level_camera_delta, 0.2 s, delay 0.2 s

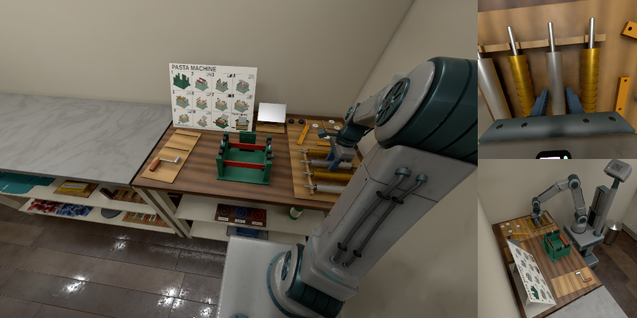R 374 503 413, 0 100 0, 13 0 99, 36. Base. Camera 537, 0 75 66, 100 0 0

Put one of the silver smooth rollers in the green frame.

R496487502500500500464 B500500500
